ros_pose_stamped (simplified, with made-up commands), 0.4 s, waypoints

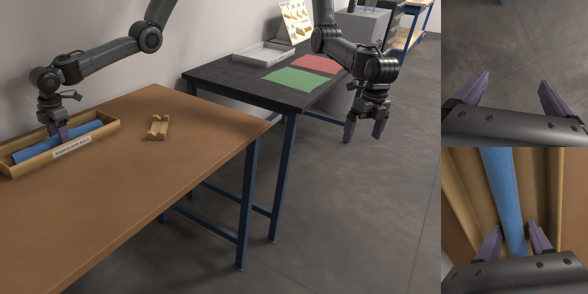R 250 -733 901, 0 1 -100, 78 63 0, 50. L 585 184 999, 0 0 -100, 0 100 0, 94. Camera 1323 -497 1489, -81 25 -52, 27 96 4
right_pose: {position: {x: 0.2496, y: -0.7330, z: 0.9015}, orientation: {x: -0.431, y: -0.902, z: -0.002, w: 0.001}}
right_gripper: {position: 0.0502}
left_pose: {position: {x: 0.5855, y: 0.1842, z: 0.9989}, orientation: {x: 0.000, y: 1.000, z: 0.000, w: 0.000}}
left_gripper: {position: 0.0940}

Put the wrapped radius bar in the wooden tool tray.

right_pose: {position: {x: 0.2499, y: -0.7323, z: 0.9115}, orientation: {x: -0.431, y: -0.902, z: -0.002, w: 0.000}}
left_pose: {position: {x: 0.5855, y: 0.1842, z: 0.9990}, orientation: {x: 0.000, y: 1.000, z: 0.000, w: 0.000}}
